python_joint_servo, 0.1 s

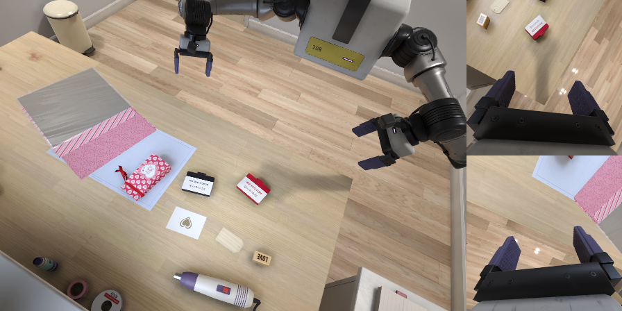R joints 34 73 -16 123 -101 93 1, 444 -399 211, 37 10 -92, 58 -80 14, 94. L joints 67 43 -42 108 -88 89 -8, 522 176 273, 17 -56 -81, -92 -38 6, 94. Torso joints 305. Base. Camera 1042 -4 778, -53 -17 -83, -45 89 10
right.servo_j([0.598, 1.267, -0.278, 2.150, -1.768, 1.629, 0.014])
right.gripper.move(0.094)
left.servo_j([1.168, 0.757, -0.739, 1.891, -1.530, 1.559, -0.140])
left.gripper.move(0.094)
torso.move(0.305)
base.move(0.000, 0.000, 0.000)

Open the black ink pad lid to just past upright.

right.servo_j([0.595, 1.274, -0.274, 2.145, -1.764, 1.627, 0.006])
left.servo_j([1.167, 0.751, -0.741, 1.893, -1.533, 1.556, -0.135])
base.move(0.000, -0.034, 0.000)
